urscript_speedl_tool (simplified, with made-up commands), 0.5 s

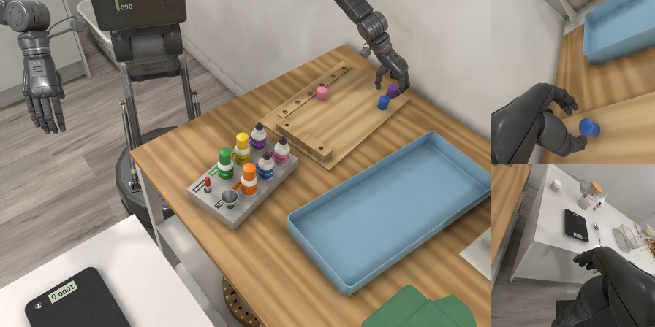R -445 764 801, 0 100 0, 22 0 -98, 96, tips 15 -12 123, 21 106 124, 4 106 125, -13 107 122, -28 104 102. L 475 991 1147, -1 100 0, -87 0 49, 44, tips 15 -17 125, 23 -76 126, 7 -76 125, -10 -40 66, -22 -39 59. Base. Camera 1081, 0 77 64, 100 0 0

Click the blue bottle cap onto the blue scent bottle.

right: speedl(in_tool([-0.001, 0.001, 0.000, 0.00, 0.00, 0.00]), a=5)
right: rq_move(0)
right: set_thumb([0.000, 0.000, 0.000])
right: set_index([0.000, 0.000, 0.000])
right: set_middle([0.000, 0.000, 0.000])
right: set_ring([0.000, 0.000, 0.000])
right: set_little([0.000, 0.000, 0.000])
left: speedl(in_tool([0.001, 0.000, 0.004, 0.00, 0.00, 0.00]), a=5)
left: rq_move(138)
left: set_thumb([0.000, 0.000, 0.000])
left: set_index([0.000, 0.000, 0.000])
left: set_middle([0.000, 0.000, 0.000])
left: set_ring([0.000, 0.000, 0.000])
left: set_little([0.000, 0.000, 0.000])
set_base([0.000, 0.000, 0.000])
